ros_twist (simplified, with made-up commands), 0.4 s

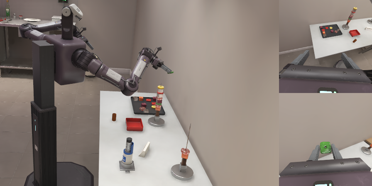R 638 -367 371, 45 -78 -44, -80 -57 19, 39. L 397 310 374, 47 -57 -67, -78 -63 0, 110. Base. Camera -775 -1714 950, 61 70 -37, 78 -62 10

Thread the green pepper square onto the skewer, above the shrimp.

right_twist: {linear: {x: -0.088, y: -0.153, z: 0.160}, angular: {x: -0.17, y: 0.02, z: 0.18}}
right_gripper: {position: 0.038}
left_twist: {linear: {x: 0.000, y: -0.001, z: 0.000}, angular: {x: 0.00, y: 0.00, z: 0.00}}
left_gripper: {position: 0.110}
cmd_vel: {linear: {x: 0.000, y: 0.000}, angular: {z: 0.000}}
